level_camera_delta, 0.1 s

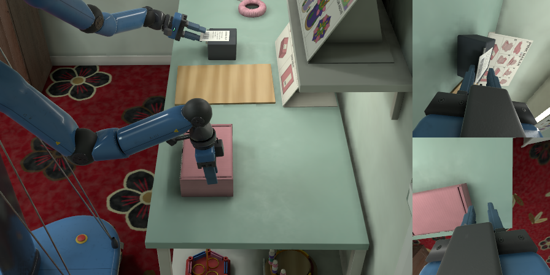R -22 1135 1121, 14 99 0, -2 0 -100, 30. L -60 1195 1957, 94 35 -6, 34 -94 -2, 30. Base. Camera 1279, -2 66 75, 100 3 0

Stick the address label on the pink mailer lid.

R500500500 L500499500500500500470 B500500500
